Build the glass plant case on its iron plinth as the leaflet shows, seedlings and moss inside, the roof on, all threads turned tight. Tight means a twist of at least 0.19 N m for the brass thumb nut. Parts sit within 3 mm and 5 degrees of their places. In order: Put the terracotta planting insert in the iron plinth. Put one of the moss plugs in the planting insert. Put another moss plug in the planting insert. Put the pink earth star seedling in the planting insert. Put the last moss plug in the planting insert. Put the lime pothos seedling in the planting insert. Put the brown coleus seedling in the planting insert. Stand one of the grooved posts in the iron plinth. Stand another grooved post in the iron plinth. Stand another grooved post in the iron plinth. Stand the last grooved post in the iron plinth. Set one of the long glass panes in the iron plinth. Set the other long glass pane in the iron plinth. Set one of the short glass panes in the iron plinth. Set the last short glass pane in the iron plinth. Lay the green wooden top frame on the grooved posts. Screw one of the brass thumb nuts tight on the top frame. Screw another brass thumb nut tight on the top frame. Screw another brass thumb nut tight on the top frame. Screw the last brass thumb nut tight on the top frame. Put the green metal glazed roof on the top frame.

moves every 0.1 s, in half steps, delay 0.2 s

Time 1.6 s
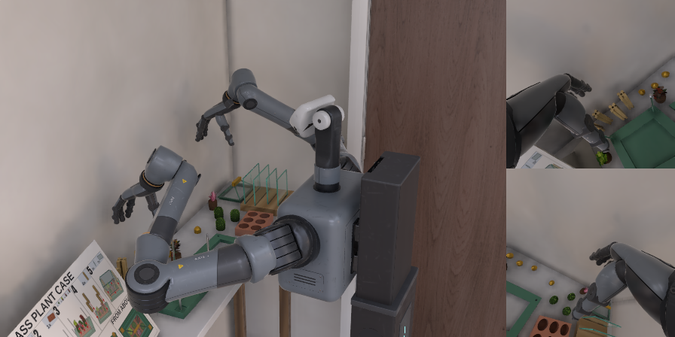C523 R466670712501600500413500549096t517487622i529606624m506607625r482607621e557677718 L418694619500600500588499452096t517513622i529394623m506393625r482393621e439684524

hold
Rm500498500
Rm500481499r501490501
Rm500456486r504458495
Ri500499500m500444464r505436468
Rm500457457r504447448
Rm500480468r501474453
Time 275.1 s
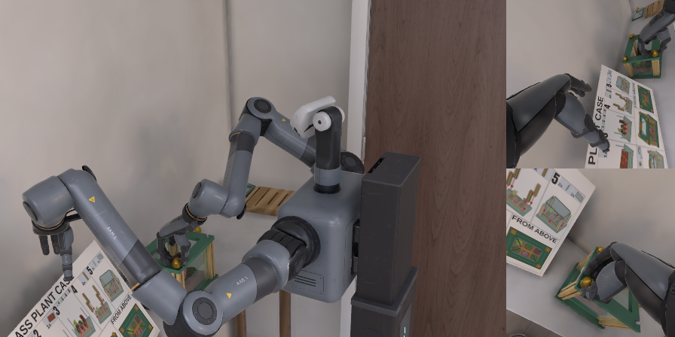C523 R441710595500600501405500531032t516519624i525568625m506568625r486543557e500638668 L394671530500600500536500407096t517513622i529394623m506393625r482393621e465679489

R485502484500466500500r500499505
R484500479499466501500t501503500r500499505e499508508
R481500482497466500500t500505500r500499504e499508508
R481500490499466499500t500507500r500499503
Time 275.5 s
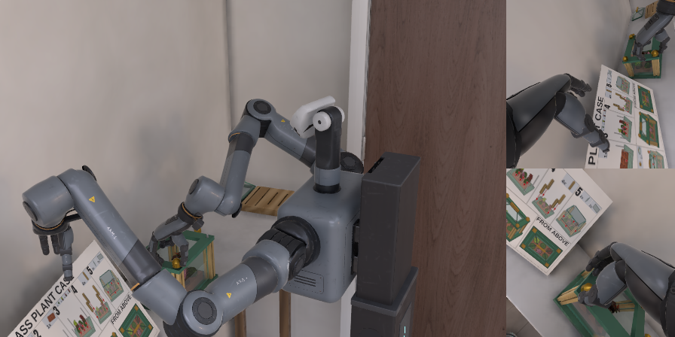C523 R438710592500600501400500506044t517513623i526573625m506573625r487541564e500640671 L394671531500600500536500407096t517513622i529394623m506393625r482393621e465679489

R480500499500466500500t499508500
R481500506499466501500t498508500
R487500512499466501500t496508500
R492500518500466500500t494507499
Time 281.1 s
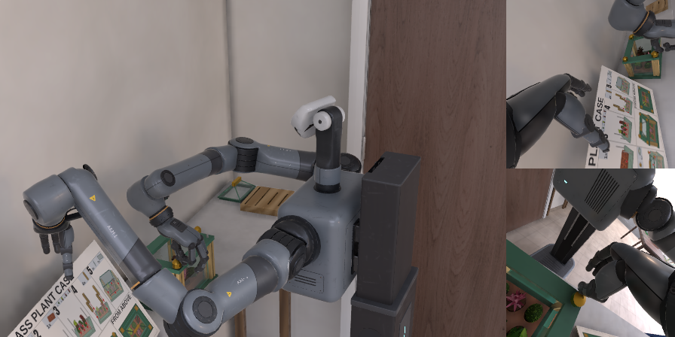C523 R450711588499600500593501464026t521530622i526573625m506573625r487540567e488663656 L394671530500600500536501407096t517513622i529394623m506393625r482393621e465679489

R481502517t492489501 L500500506
R489502523t496488501
R493500528t499488501 L500500506
R486500526t503490501 L498500504
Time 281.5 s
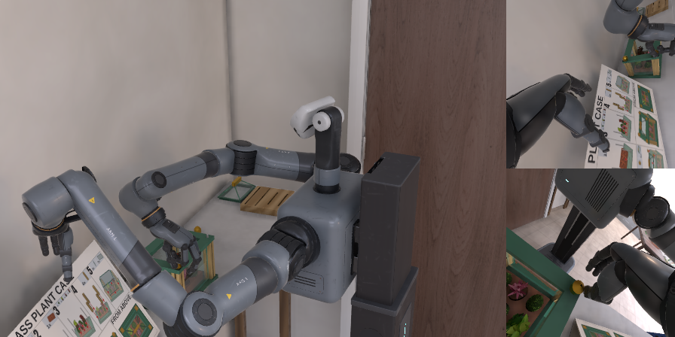C523 R447711591499600500594501465035t509521622i526573625m506573625r487540567e487664654 L394671530500600500537501407096t517513622i529394623m506393625r482393621e465679489

R476500521500502500500t506495501e499496493
R480500510t506501501
Rt504505501
R500500497t503506500 L502500496
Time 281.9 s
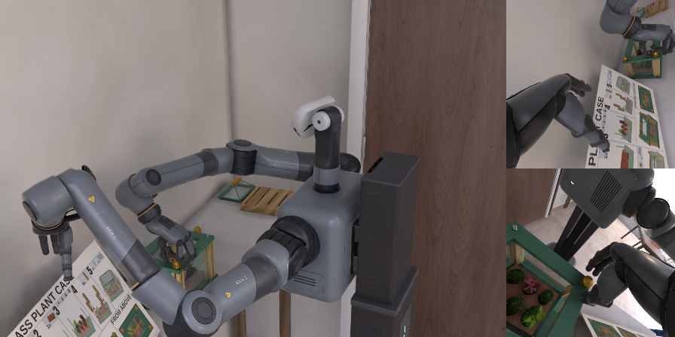C523 R443711595499600500593500464042t514515624i526573625m506573625r487540567e487664654 L393671531500600500536500407096t517513622i529394623m506393625r482393621e465679489

hold
hold
R512496495
R526494490
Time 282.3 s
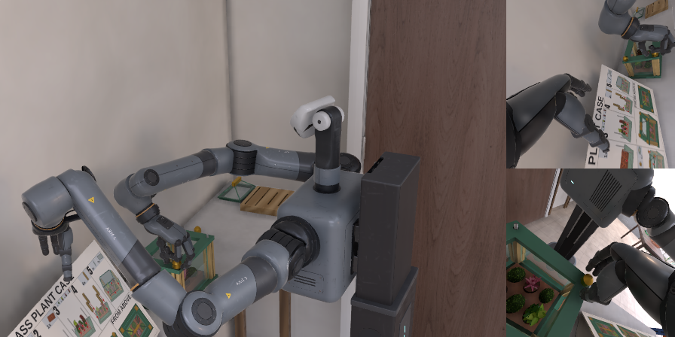C523 R443711595499600500593501464036t517520624i526573625m506573625r487540567e487664654 L394671531500600500536500407096t517513622i529394623m506393625r482393621e465679489

R527496500500488500500
R520498514499476499500
R522500515500478497500t501506500
R526500509t502508500
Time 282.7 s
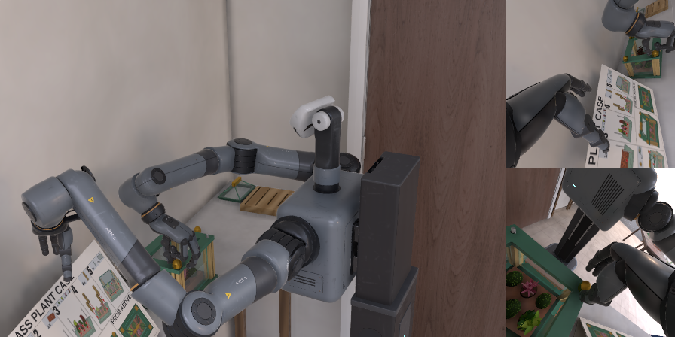C523 R447710595499600500596501472042t515514624i526573625m506573625r487540567e487664657 L393671531500600500536500407096t517513622i529394623m506393625r482393621e465679489

R527500497500496500500t502510499
R525502489t501513499e502492506
R518502478t499514498e500494494
R512502471t496514498
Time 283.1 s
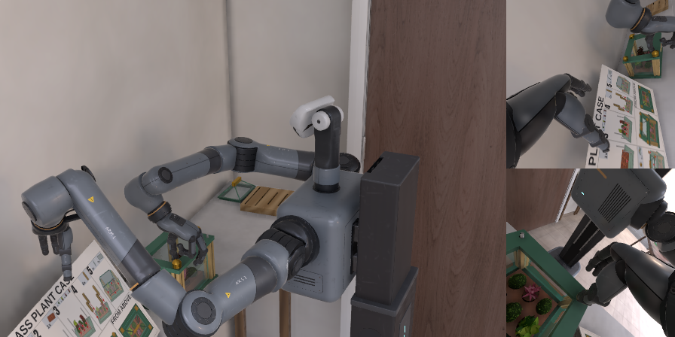C523 R452710596499600500597501476043t521514624i526573625m506573625r487540567e488663660 L393671531500600500536500407096t517513622i529394623m506393625r482393621e465679489

R503502468t494512498
R492502470t492505499 L500502494
R481500482t498496501
R479500495t500493502 L500498503
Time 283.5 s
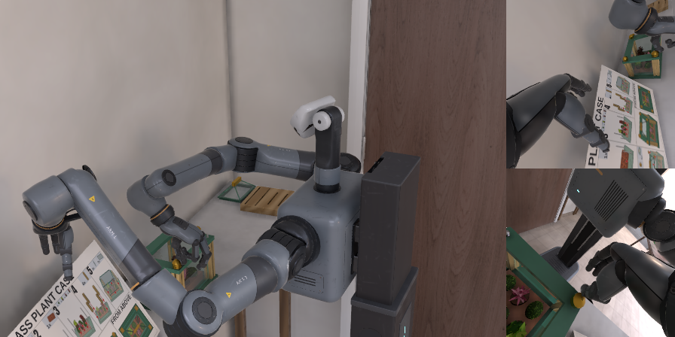C523 R452710590499600500597501477028t516529622i526573625m506573625r487540567e487663655 L394671530500600501536501407096t517513622i529394623m506393625r482393621e465679489

R481500506t501493501
R482500513t501494501
R483502520t502492501 L499500501
R489502526t503491501 L498502504
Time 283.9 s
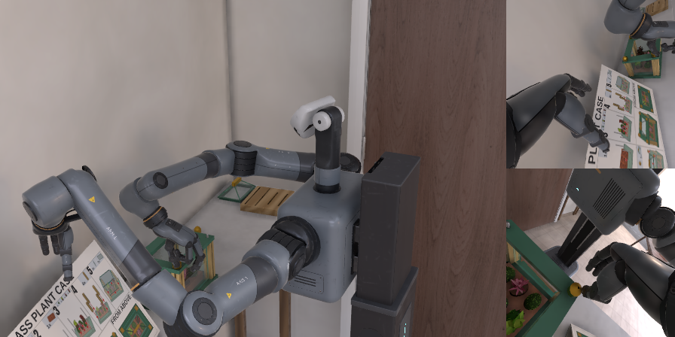C523 R448710590500600500597500477030t515526623i526573625m506573625r487540567e487664651 L394671530500600500536500407096t517513622i529394623m506393625r482393621e465679489

R498502531t504491501
R508504530t506494501
R519504521t507499501e505496530
R525502510t505503500e506490524
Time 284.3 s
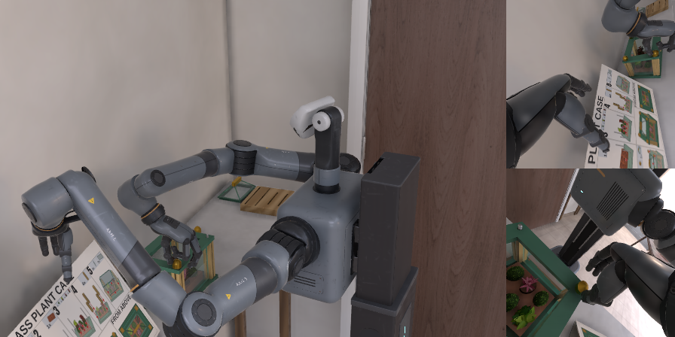C523 R447710595499600500597501477043t515514624i526573625m506573625r487540567e487664655 L393671531500600500536500407096t517513622i529394623m506393625r482393621e465679489

R528500499t502506500e504496520 L502498496
R530500492t500508500e503498516
R527500482t498508499e500502506
R517500468t496507499e497502487 L501500499
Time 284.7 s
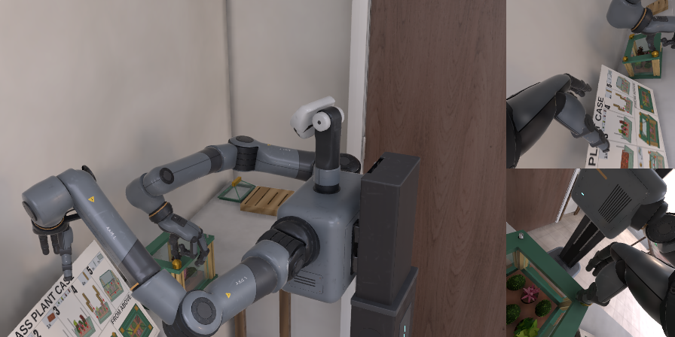C523 R454710596499600500597501477039t522518624i526573625m506573625r487540567e489662661 L394671531500600500536500407096t517513622i529394623m506393625r482393621e465679489

R502500463t496504499e492498467
R485500465t497500500
R472500477 L499500501
R464500489
